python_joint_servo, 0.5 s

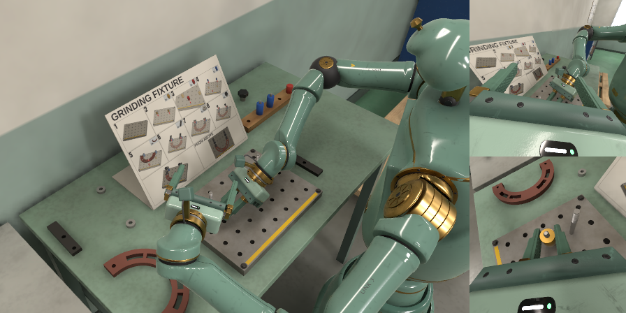R joints 95 -6 -112 84 45 -39 -98, 497 221 72, 44 66 -61, 83 -55 0, 25. L joints 38 65 -15 91 -56 84 -105, 495 309 283, 23 -97 -7, -96 -22 -16, 110. Torso joints 306. Base. Camera 192 858 960, 29 -66 -70, -90 -43 3
right.servo_j([1.666, -0.098, -1.956, 1.473, 0.780, -0.676, -1.713])
right.gripper.move(0.025)
left.servo_j([0.659, 1.139, -0.262, 1.595, -0.984, 1.465, -1.833])
left.gripper.move(0.110)
torso.move(0.306)
base.move(0.000, 0.000, 0.000)

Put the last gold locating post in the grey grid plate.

right.servo_j([1.642, -0.103, -1.960, 1.452, 0.751, -0.668, -1.714])
right.gripper.move(0.000)
left.servo_j([0.658, 1.139, -0.261, 1.596, -0.983, 1.464, -1.833])
